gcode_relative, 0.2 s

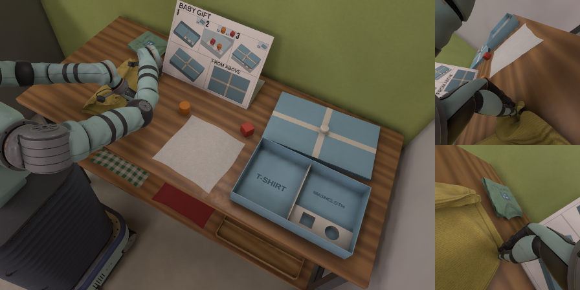R 684 -98 19, -1 0 -100, 96 29 -1, 0, tips 12 34 105, 18 42 106, 3 41 105. L 466 -156 26, 0 0 -100, -34 94 0, 0, tips 11 -33 106, 16 -44 106, 2 -41 106. Base. Camera -109 -740 994, 51 21 -83, 47 -88 7

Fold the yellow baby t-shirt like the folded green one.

T1 G91 G1 X-0.2 Y3.2 Z6.0 A-0.1 B-0.6 C-0.7 S0.0
T2 G91 G1 X0.4 Y8.3 Z10.5
